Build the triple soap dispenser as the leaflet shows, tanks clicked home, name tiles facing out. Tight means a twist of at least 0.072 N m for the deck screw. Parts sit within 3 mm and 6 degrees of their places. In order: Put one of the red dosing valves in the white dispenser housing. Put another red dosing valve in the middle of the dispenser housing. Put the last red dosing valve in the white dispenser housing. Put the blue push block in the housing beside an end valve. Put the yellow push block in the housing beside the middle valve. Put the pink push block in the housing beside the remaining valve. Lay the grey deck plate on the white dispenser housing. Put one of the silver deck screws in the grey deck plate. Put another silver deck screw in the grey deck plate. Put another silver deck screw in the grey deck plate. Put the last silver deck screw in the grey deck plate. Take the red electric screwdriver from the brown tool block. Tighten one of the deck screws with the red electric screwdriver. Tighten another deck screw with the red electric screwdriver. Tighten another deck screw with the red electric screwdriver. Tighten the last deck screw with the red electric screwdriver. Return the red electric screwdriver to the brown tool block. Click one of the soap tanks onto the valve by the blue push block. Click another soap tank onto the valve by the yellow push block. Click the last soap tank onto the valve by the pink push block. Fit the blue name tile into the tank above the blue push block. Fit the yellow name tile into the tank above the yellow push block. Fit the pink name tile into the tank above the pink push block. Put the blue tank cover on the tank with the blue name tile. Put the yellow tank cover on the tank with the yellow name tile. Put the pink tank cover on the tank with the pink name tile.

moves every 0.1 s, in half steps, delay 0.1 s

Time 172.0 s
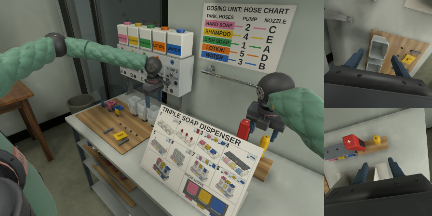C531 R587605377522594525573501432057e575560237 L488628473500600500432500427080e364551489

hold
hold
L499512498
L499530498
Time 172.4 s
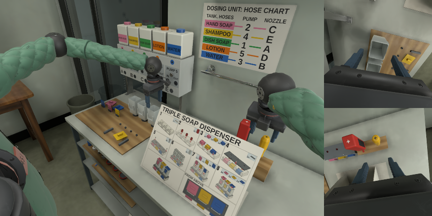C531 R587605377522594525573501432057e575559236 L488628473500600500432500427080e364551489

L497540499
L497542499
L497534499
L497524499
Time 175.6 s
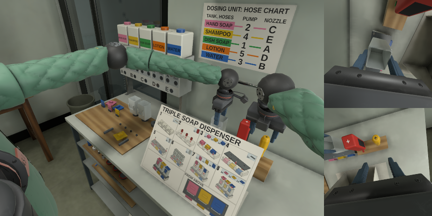C531 R587605377522594525573501432057e575559237 L569630433500600500433500426055e444556456

L496498500
hold
hold
L497502499
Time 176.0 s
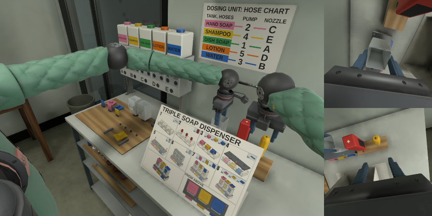C531 R587605377522594525573501432057e575558237 L569630434500600500433500426055e445556456

L499506498
L499506498
L497506499500502500500
L497506499
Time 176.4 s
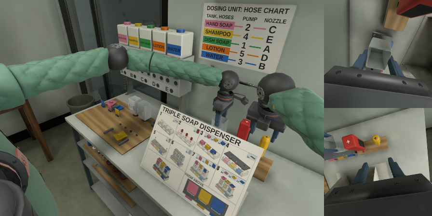C531 R587605377522594525573501432057e575558237 L570632433500600500433500426055e445557456

L497506499
L497506499
L497508499
L497508499
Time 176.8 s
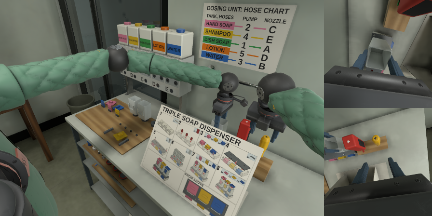C531 R587605377522594525573501432057e575558237 L570634433500600500432500427055e445559456

L496508500
L496506500
L497506499
L497510499
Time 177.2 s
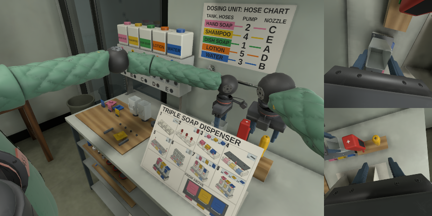C531 R587605377522594525573501432057e575558237 L569636433500600500432500427055e445560456

L497514499
L498518501
L498520501
L497518499
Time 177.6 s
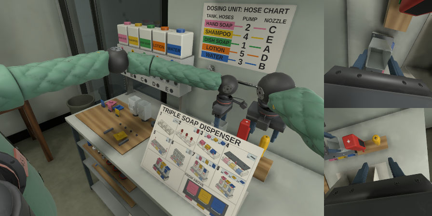C531 R587605377522594525573501432057e575558237 L569637433500600500432500427055e446561455

L497512499
L496508500
L496504500
L497502499e514508488
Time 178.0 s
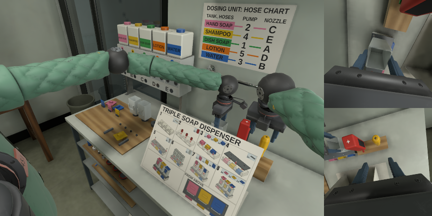C531 R587605377522594525573501432057e575559237 L570637433500600500432500427055e446561455

L497500499e516508487
Le516508487
hold
hold
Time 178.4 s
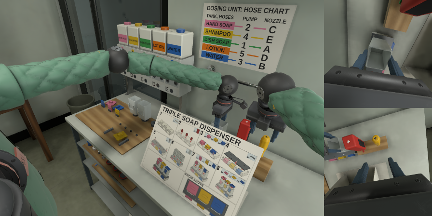C531 R587605377522594525573501432057e575558237 L570637433500600500432500427055e446560455

hold
L497496499
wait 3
L497496499500500500513
hold
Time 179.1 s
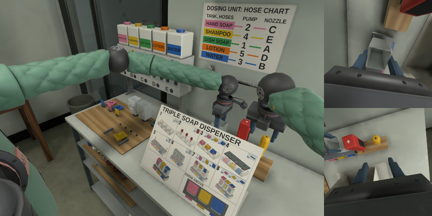C531 R587605377522594525573501432057e575558237 L570637433500600500432500427055e446559455

hold
hold
L496496500
L496482500
L496462500
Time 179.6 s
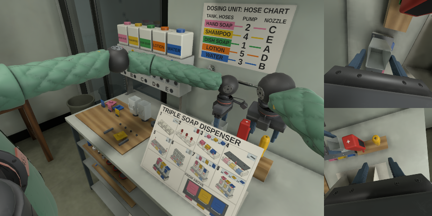C531 R587605377522594525573501432057e575558237 L570637433500600500432500427068e446559455

L489450501
L481448503
L450458514e471482523
L413468525500500500503e439486547
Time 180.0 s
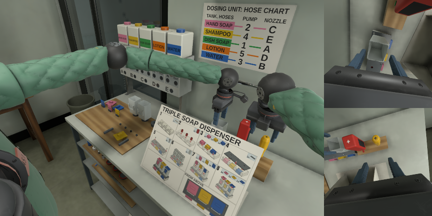C531 R587605377522594525573501432057e575558237 L568628434500600500432500427068e443555457

L388478532e418492559
L375488534498500501504e407498560
L372494536e401498557
L369498540e396500552
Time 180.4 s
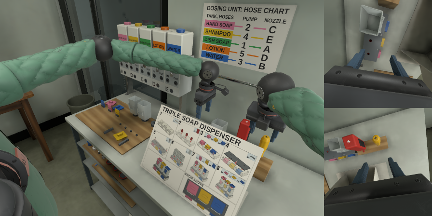C531 R587605377522594525573501432057e575558237 L546623440501600500432501427072e423550471

L374496544e395504546
L378498551498500501503e394506540
L378498560e390508536
L381500570e388510530
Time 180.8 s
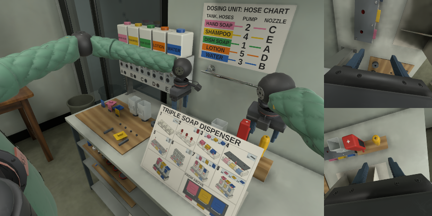C531 R587605377522594525573501432057e575558237 L518623450501600500432501427075e396548483

L386500579e392510523
L391498585501500502504e395508517
L401500586e406510511
L406502591e414510506
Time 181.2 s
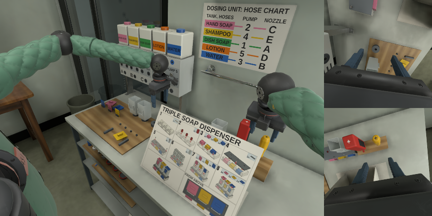C531 R587605377522594525573501432057e575558237 L494623467500600500432500427079e370549488

L417508582e424514503
L433514564e445514500
L453518544
L474518523500500500500
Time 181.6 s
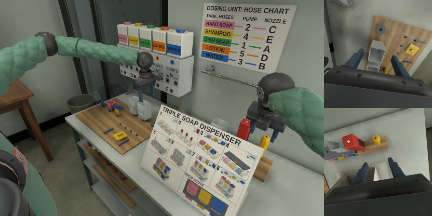C531 R587605377522594525573501432057e575559236 L476625484500600500432500427079e351550489

L489512509
hold
hold
hold
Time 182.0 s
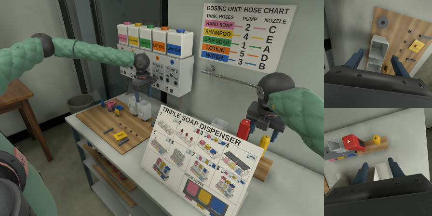C531 R587605377522594525573501432057e575559237 L473628488500600500432500427079e347552489

hold
L499512498
L499530498
L497542499
L497542499
